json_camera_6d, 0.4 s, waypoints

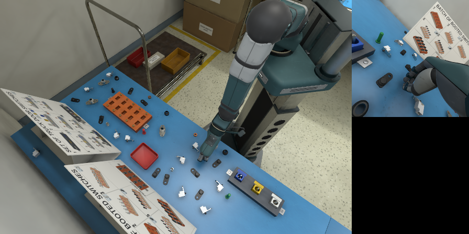R 129 174 887, -6 58 81, -63 61 -48, 6, tips 15 35 124, 24 53 126, 6 58 125. Base. Camera 870, 2 -53 -85
{"arm": {"position": [0.129, 0.174, 0.887], "rotation": [0.776, 0.541, -0.324, -0.628, 0.612, -0.481], "gripper": 0.006, "thumb": [0.015, 0.035, 0.124], "index": [0.024, 0.053, 0.126], "middle": [0.006, 0.058, 0.125]}, "base": [0.000, 0.000, 0.000]}

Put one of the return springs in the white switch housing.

{"arm": {"position": [0.142, 0.156, 0.842], "rotation": [0.797, 0.518, -0.309, -0.600, 0.630, -0.493], "gripper": 0.002, "thumb": [0.016, 0.037, 0.124], "index": [0.023, 0.052, 0.125], "middle": [0.006, 0.058, 0.124]}, "base": [0.000, 0.000, 0.001]}
